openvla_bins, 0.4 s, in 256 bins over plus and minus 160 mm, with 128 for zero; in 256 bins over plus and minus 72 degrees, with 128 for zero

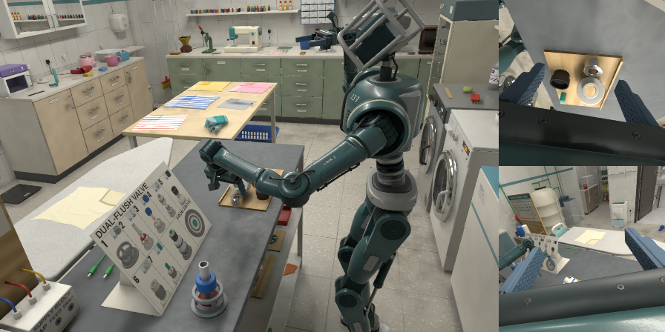R 227 -512 1487, -95 25 -21, -30 -45 84, 110. L -70 80 1308, 24 60 76, -89 -17 42, 96. Base. Camera 817, -6 -89 -46

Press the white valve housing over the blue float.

128 128 128 128 128 128 255 136 114 197 144 115 113 222 128 128 128
